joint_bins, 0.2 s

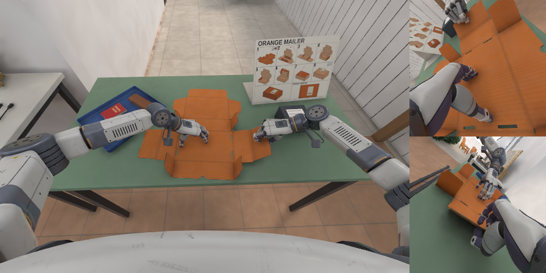R joints 36 51 -48 80 118 -67 -86, 506 -230 820, 2 34 -94, 4 94 34, 1, tips 18 36 102, 19 58 102, 7 45 62, -10 42 56, -22 42 51. L joints 57 35 -80 90 82 -46 -32, 520 51 795, 2 -2 -100, -22 97 -3, 96, tips 15 9 124, 21 -102 125, 4 -103 125, -12 -102 121, -28 -101 104. Torso joints 702. Base. Head 0 55. Camera 118 0 1403, 58 0 -81, 0 -100 0

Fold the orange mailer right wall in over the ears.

131 131 129 138 127 129 139 0 128 132 126 129 124 127 128 128 128 128 129 128 128 128 128 128 128 128 128 128 128 128 215 128 128 128 128 128 128 128 129 128 128 128 128 128 128 128 128 128 128 128 128 128
